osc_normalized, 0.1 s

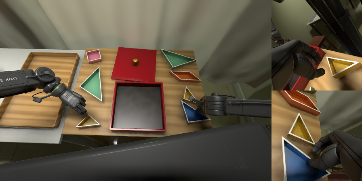R 293 -362 953, -10 11 -99, 67 -73 -15, 16, tips 13 25 104, 20 53 105, 5 54 105, -9 34 55, -18 33 50. L 352 212 1001, -14 -17 -98, 64 74 -22, 17, tips 13 -24 105, 20 -54 105, 5 -54 105, -8 -34 55, -17 -33 50. Base. Head -9 62. Camera 116 -10 1571, 46 -7 -88, -16 -99 0

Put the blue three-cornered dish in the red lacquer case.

[0.000, 0.000, 0.000, 0.000, 0.000, 0.000, 0.60, 0.000, 0.000, 0.000, 0.000, 0.000, 0.000, 0.000, 0.000, 0.000, 0.000, 0.000, 0.000, 0.000, 0.000, 0.000, -0.015, 0.006, -0.065, 0.006, -0.007, -0.021, 0.58, 0.000, 0.000, 0.000, 0.000, 0.000, 0.000, 0.000, 0.000, 0.000, 0.000, 0.000, 0.000, 0.000, 0.000, 0.000, 0.000, 0.000, 0.000, 0.000, 0.000]
